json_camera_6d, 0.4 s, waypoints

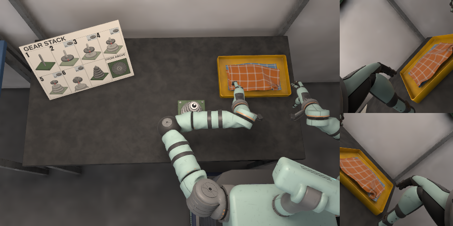R 541 -78 1326, -3 1 100, -1 -100 1, 81, tips 13 -10 103, 18 87 105, 4 90 106. L 286 -76 1320, -3 0 100, 1 100 0, 81, tips 12 10 103, 17 -86 105, 3 -89 105. Base. Camera 1399, 2 -27 -96
{"right": {"position": [0.541, -0.078, 1.326], "rotation": [-1.000, 0.014, -0.027, -0.015, -1.000, 0.009], "gripper": 0.081, "thumb": [0.013, -0.010, 0.103], "index": [0.018, 0.087, 0.105], "middle": [0.004, 0.090, 0.106]}, "left": {"position": [0.286, -0.076, 1.320], "rotation": [1.000, -0.014, 0.027, 0.014, 1.000, -0.003], "gripper": 0.081, "thumb": [0.012, 0.010, 0.103], "index": [0.017, -0.086, 0.105], "middle": [0.003, -0.089, 0.105]}, "base": [0.000, 0.000, 0.000]}

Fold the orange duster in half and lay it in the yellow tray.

{"done": true}
